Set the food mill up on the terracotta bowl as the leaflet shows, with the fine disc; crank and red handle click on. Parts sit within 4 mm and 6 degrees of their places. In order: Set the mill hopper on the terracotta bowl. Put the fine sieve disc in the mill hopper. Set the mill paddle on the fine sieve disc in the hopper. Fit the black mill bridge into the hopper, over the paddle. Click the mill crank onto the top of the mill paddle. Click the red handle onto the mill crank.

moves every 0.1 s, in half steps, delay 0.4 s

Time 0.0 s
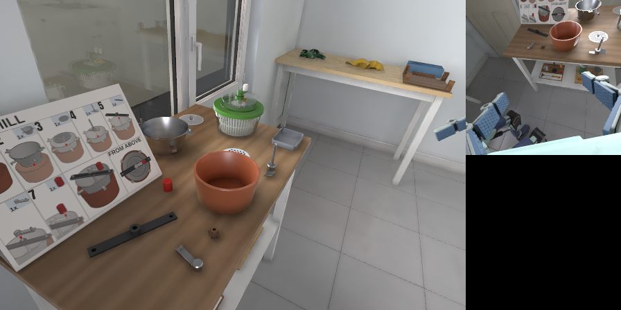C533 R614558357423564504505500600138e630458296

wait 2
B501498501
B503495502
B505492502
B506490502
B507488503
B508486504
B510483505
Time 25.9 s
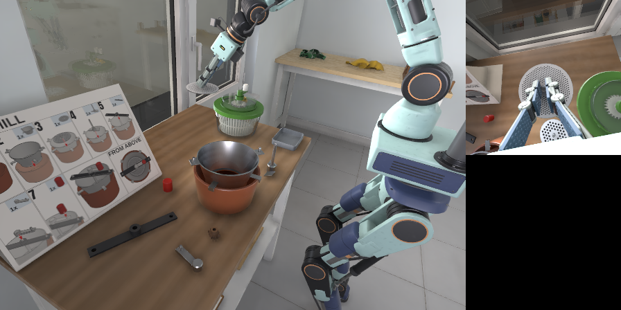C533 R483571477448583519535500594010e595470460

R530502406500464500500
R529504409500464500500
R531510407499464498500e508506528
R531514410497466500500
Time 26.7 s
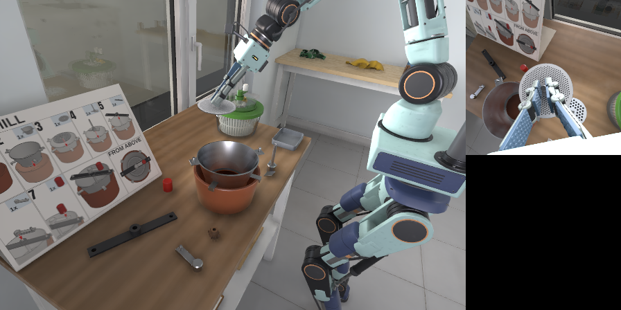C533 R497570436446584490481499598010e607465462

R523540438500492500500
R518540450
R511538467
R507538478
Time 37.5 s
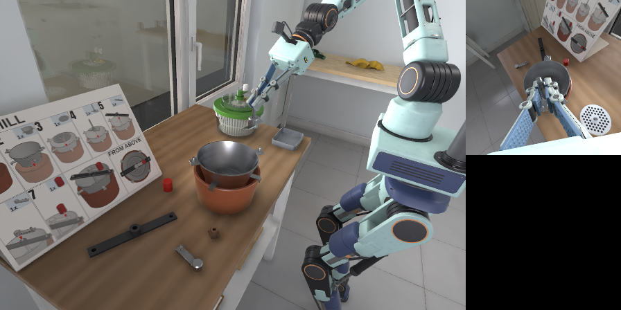C533 R519562418443569456440501580008e627478491

R490568498
R498566504e452504457
R501558504e458510470
R501548502e465512478
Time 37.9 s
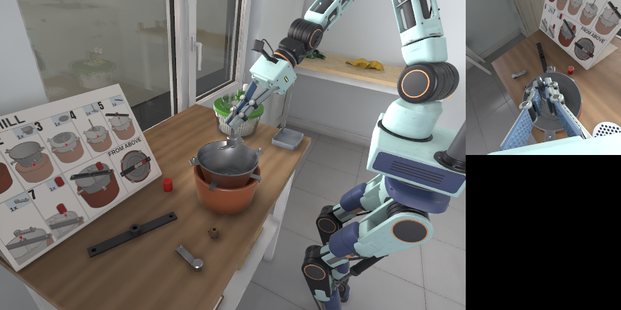C533 R507573407441569458443501582008e607469471

R501538502e473510484
R501526502e480508489
R501514502e488504495
Re496502498
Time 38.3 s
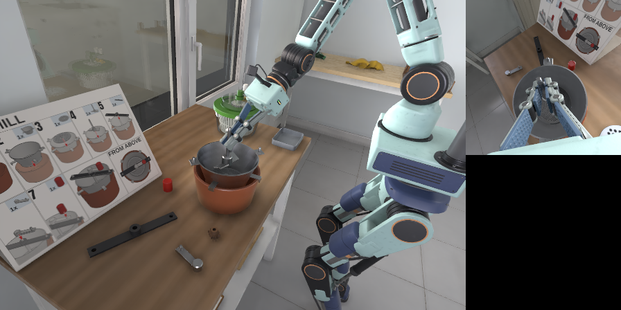C533 R506587406441569458443501582008e596470461

hold
hold
R500500500
hold
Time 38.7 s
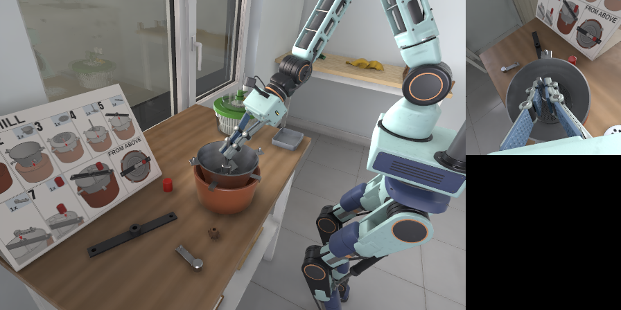C533 R506593406441569458443501582008e591472459

R502502499
R502504499
R502506499
R502508499
R500512500
R500512500
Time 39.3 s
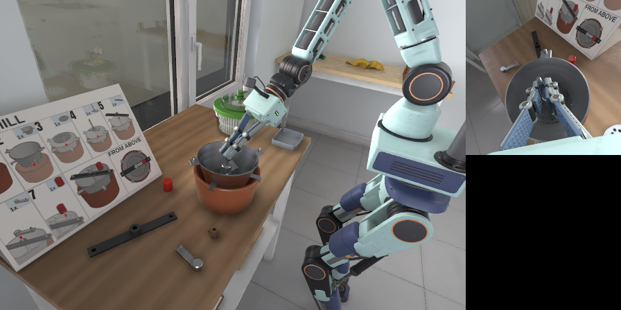C533 R506593406441569459443500582008e591472458

R500510500
R500510500
R500512500
R500512500
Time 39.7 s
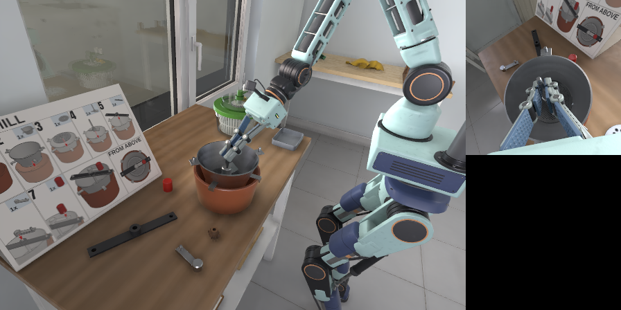C533 R506595406441569459443500582008e589473458

R500510500
R500510500
R500508500
R500500500
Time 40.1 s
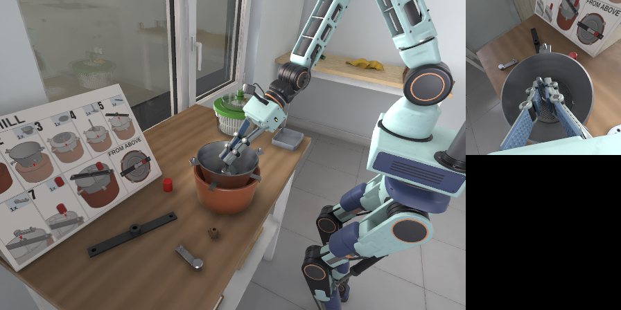C533 R506598406441569458443500582008e587474457

hold
hold
hold
hold
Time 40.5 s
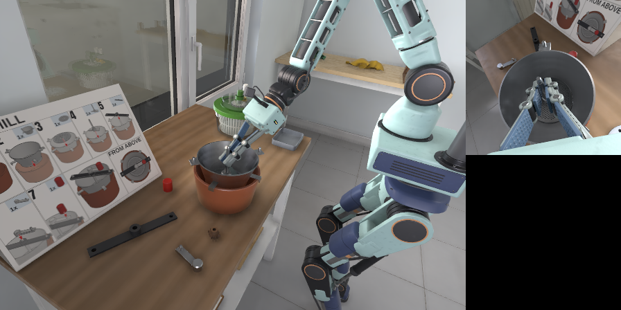C533 R506599406441569459443500582008e586475457

hold
R500500500500500500520
hold
hold
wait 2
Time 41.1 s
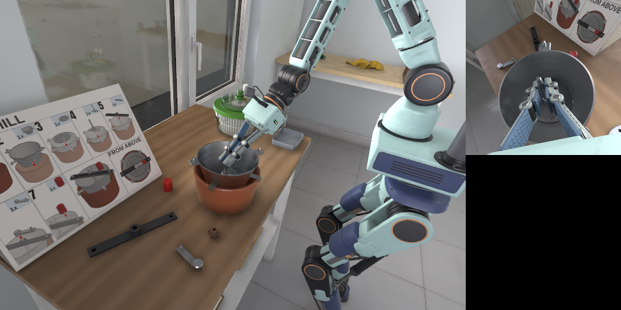C533 R506599406441569459443500582008e586475457

hold
R503494500
R508480506
R513462509500500500508
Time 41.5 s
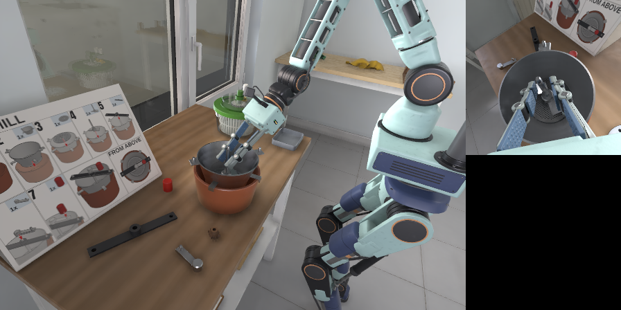C533 R506599406441569459443500582028e586475457

R518450511
R519446513500500500514
R519450513
R516456513500500500508
R513464509
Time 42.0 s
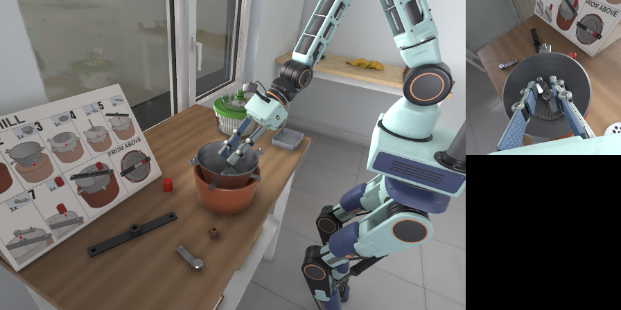C533 R508595407441569459443500582031e591472458

R509472508
R504486505500500500500
R500496500
hold
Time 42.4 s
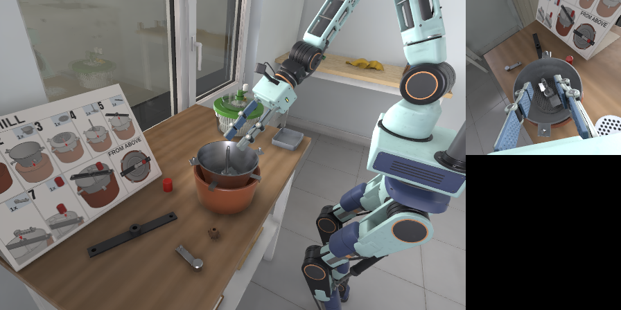C533 R512584410441569459443500582050e603466461

hold
R481498493
R460496482500496500496
R444498472500492500500
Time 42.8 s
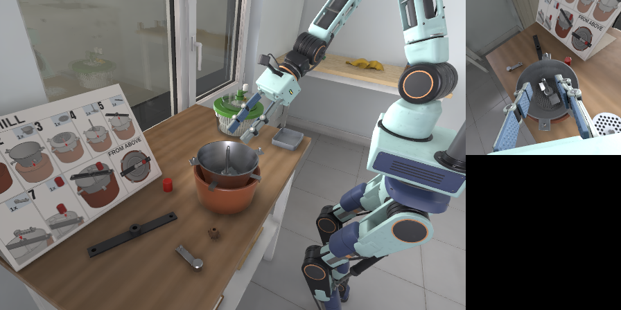C533 R513580411441569459443500582050e608466464

R434500467498486501495
R426504458498480501500e426598588
R418510454496478501497e416628586
R414518453497476503500
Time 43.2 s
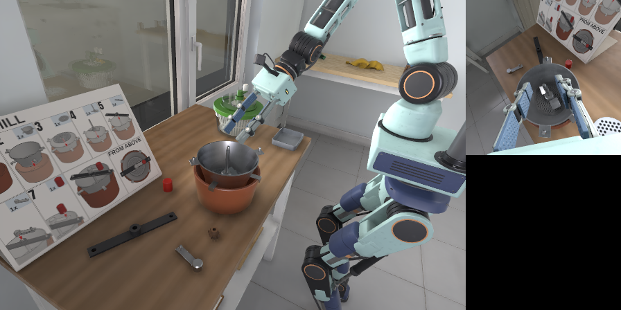C533 R509579409441569458442500582048e605468466

R415524457497474503500
R415532460497474503500
R416538464497474503500
R419542462498474504500
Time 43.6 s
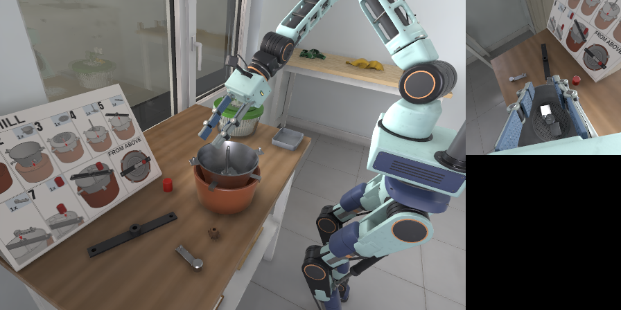C533 R492580400447569450432501573039e588489483

R422548462498476504497
R429552464497478503500
R439554463497478503500
R453552464498482504500
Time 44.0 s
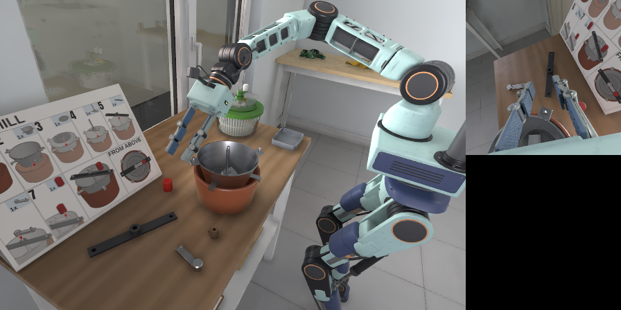C533 R473588391458568439418501558040e570523487

R466548463498488504500
R478544466498492504500
R490538467
R498532473501500502500
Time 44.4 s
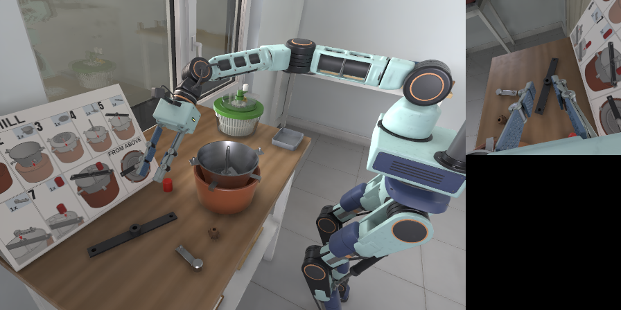C533 R458599383470566431409502541037e557545471

R502524477
R502514487
hold
hold
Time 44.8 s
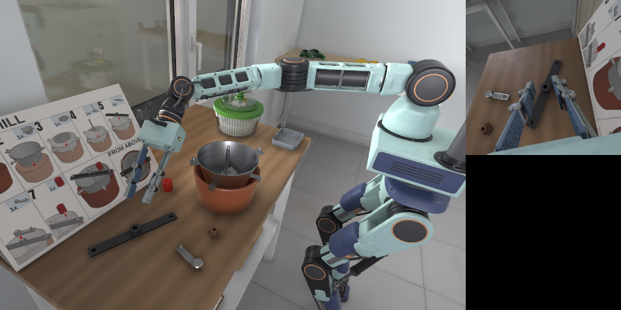C533 R453610376474565429406501534037e552554458

hold
R499518496500500500512
R495536491
R494544487
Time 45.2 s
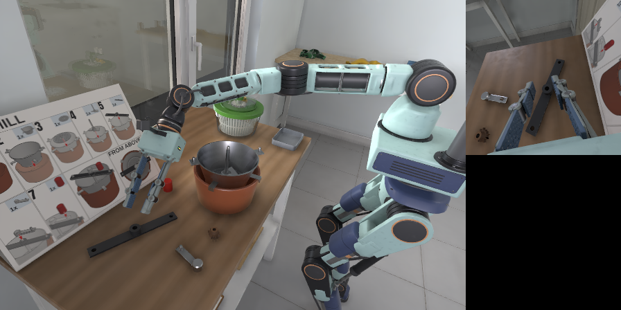C533 R454613373474565429406500535037e552556456

R495540485
R495534488
R495530488
R496522493
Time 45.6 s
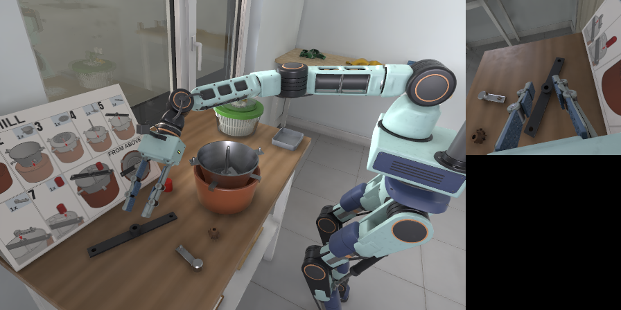C533 R453617372474565429406500534044e551558454

R498514494
R497508497
hold
hold
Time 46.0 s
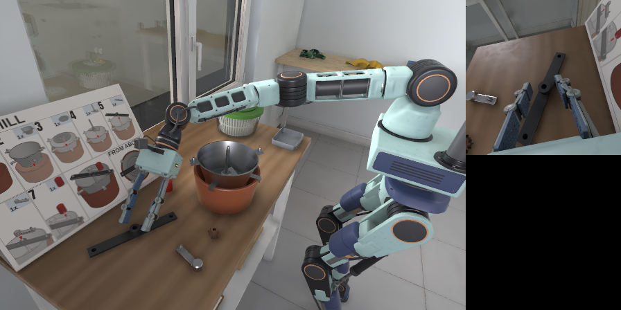C533 R452625369474565429406500534049e551563449

R500498500500500500460
R500500500500500500460
R500500500500500500460
R500500500500500500460
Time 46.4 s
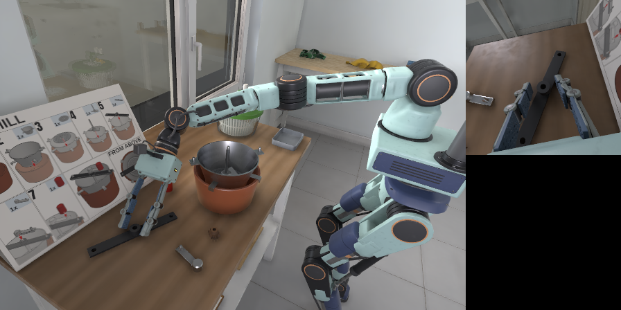C533 R452627368474566429406500534049e551564447

R500500500500500500470
hold
hold
hold
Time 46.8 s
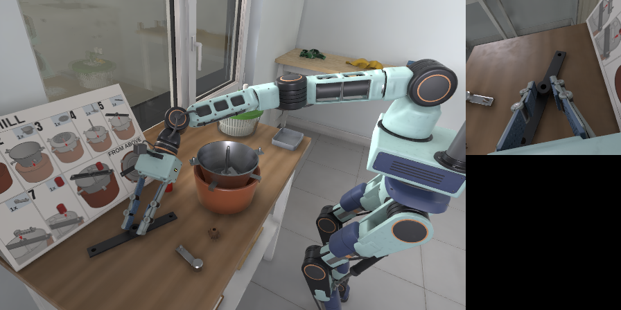C533 R452627368474565429406500534025e551564447

hold
hold
R501484502
R501466502
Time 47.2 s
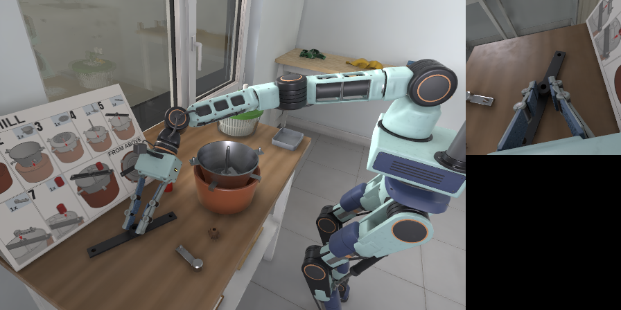C533 R452627368474565429406500534024e551564447

R503444503500502500500
R505434503
R508418506500504500500
R513408509500506500500
R520406514500508500500
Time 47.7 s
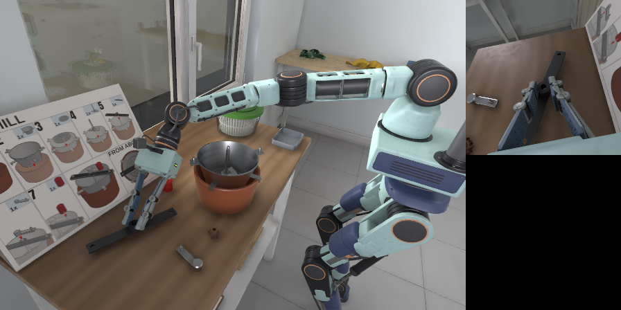C533 R452622368474566429406500535024e551562449

R526406517499508498500
R532408522499508498500e522426553
R538412528500508500500
R549420535500508500500
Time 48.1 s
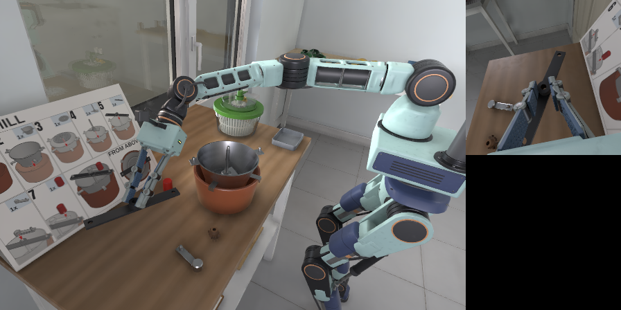C533 R454604370470566431408500539024e552551458

R555428539499508498500
R562438544499508498500
R567448547500506500500
R574460552500506500500
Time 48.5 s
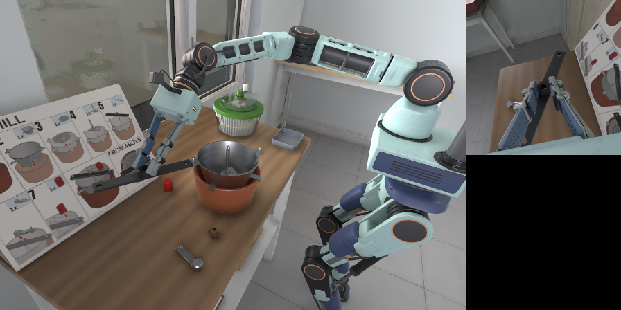C533 R462583376465565433411499546024e557534470

R577474555499508498500
R578486557499508498500
R578498557502506499500
R569510552502506499500
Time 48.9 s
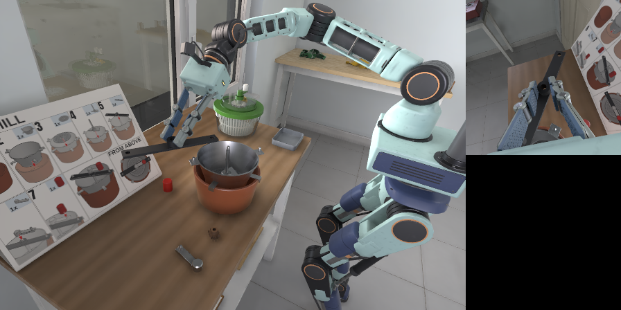C533 R476570385460565435414499551024e569520485

R562520547
R552526539499502498500
R543532531
R530534522e526500515
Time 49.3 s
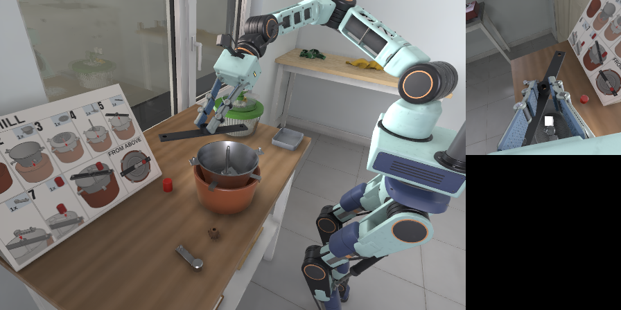C533 R493568398456565438418500557024e586510497

R520534514e515498508
R512530508e505506506
R505524506e500506503
R503514503e500502500
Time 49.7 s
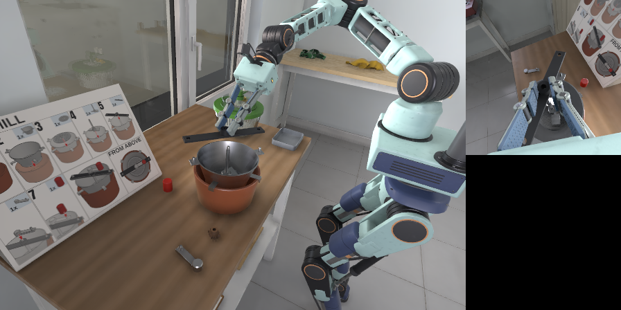C533 R504574406456565438419501559024e599509505

Re499498498
Re499498498
Re500500500
hold
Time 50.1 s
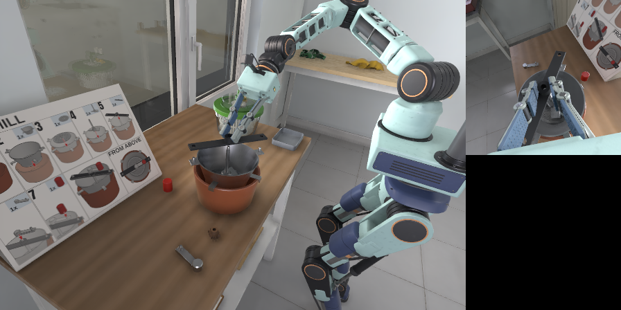C533 R507580407456565438419501558024e601510506

R500500500
R500500500501502502500
R497502500
R496504501500502500500
R497508503
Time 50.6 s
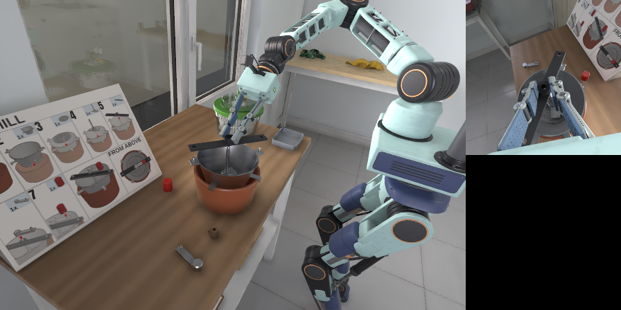C533 R507580407456565438419501558024e601510506

R498510501
R500510500
R500510500
R500510500
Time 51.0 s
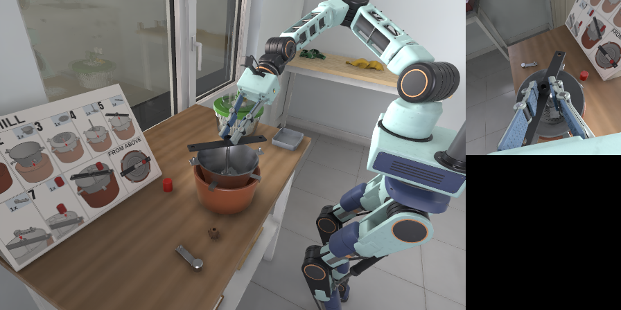C533 R506581408455565439420500559024e600508505

R500510500
R500510500
R500510500
R501510502
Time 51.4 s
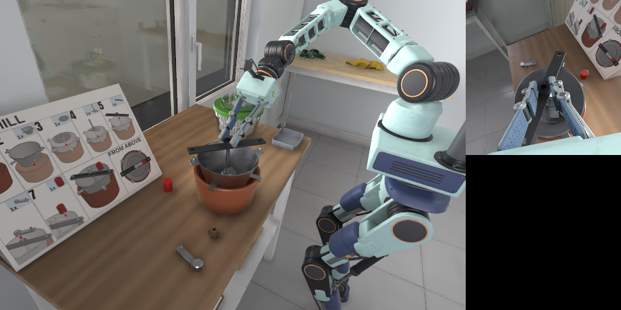C533 R506583408455565439420500560024e600509505

R504510502
R500500500
R500500500
hold
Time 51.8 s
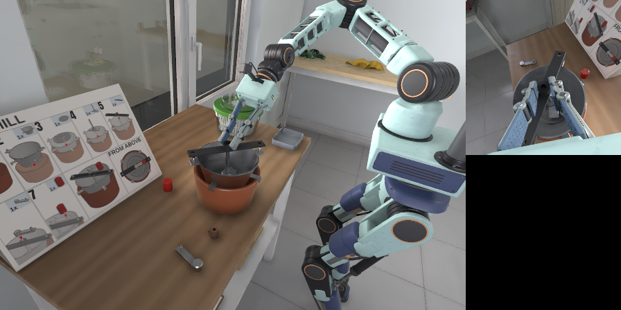C533 R506585407455565439420500559024e599510505

hold
hold
hold
R501496502
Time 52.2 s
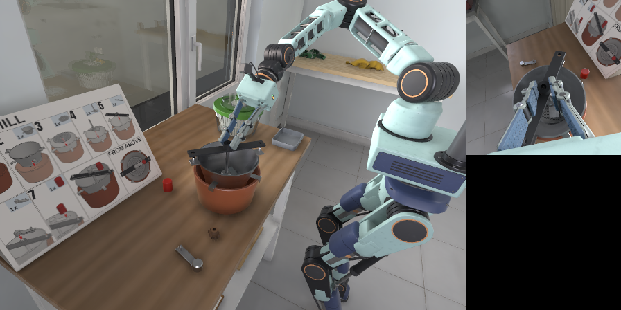C533 R506585407455565439420500559024e599510505

R501494502
hold
R500498500
hold
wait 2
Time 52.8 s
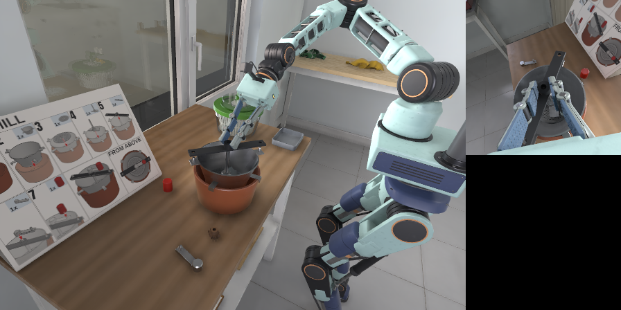C533 R507585408455565439420500559024e600509505

R499502498
R497504497
R499504498500500503500
R500506500
R501508502500500500500
R503510503
R501500502
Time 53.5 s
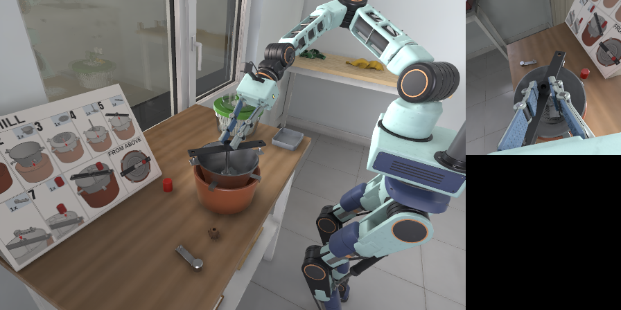C533 R506585407455565439420500559024e599509505

R500500500502500499500
R499500498
hold
hold
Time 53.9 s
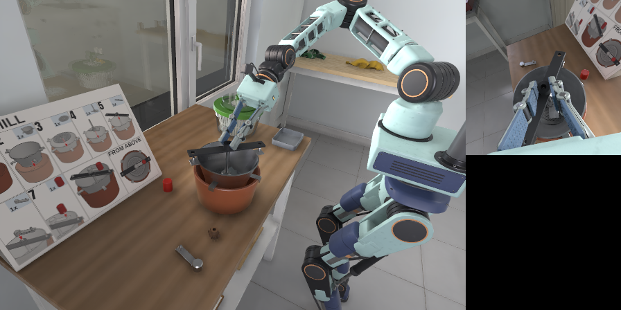C533 R506585407454564438420499559024e599510505

hold
R501496502
R501494502
hold
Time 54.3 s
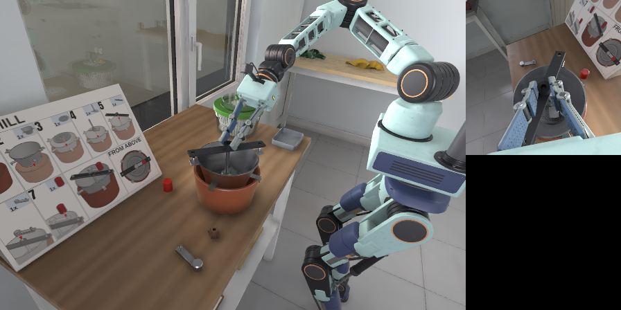C533 R506585407454564439420499559024e599509505

hold
hold
hold
R500500500499500498500
